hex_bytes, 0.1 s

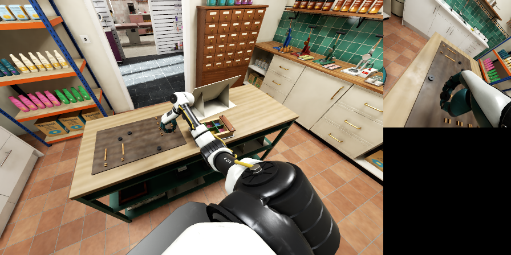R -131 571 528, 0 100 0, -98 0 -19, 19, tips 15 30 124, 23 64 125, 6 65 125, -10 42 56, -22 42 51. Base. Head -40 46. Camera 693, 0 72 69, 100 0 0

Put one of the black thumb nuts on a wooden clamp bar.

7766F9802801801863F46800800800800800800800800800800800800800800800800800800800800
